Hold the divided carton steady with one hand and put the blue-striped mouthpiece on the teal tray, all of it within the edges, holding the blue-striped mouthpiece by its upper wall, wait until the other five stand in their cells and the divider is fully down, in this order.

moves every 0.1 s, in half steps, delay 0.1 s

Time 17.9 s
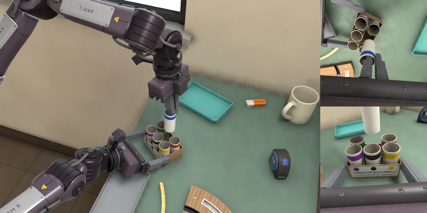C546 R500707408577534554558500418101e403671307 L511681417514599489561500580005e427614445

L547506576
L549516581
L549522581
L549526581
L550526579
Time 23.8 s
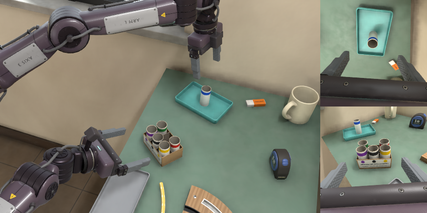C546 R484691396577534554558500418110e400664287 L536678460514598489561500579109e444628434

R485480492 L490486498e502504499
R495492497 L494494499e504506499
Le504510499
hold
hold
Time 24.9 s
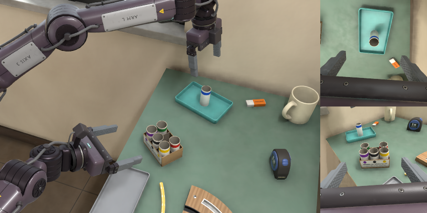C546 R482687395577534554558500418110e399663285 L535675459514598489561500579110e443627434

hold
hold
hold
hold
hold
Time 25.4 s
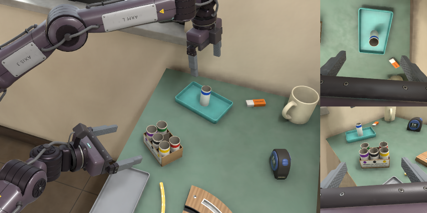C546 R482687395577534554558500418110e399663285 L535675459514598489561500579110e443627434

hold
hold
hold
hold
hold
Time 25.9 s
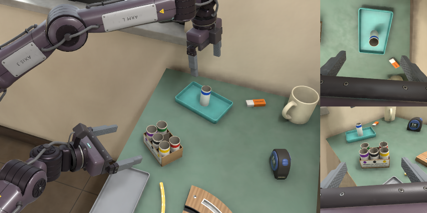C546 R482687395577534554558500418110e399663285 L535675459514598489561500579110e443627434

hold
hold
hold
hold
hold
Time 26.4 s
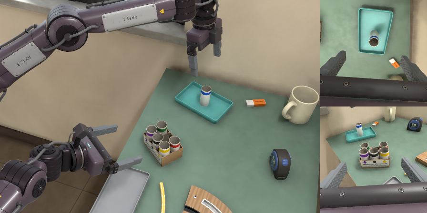C546 R482687395577534554558500418110e399663285 L535675459514598489561500579110e443627434

done
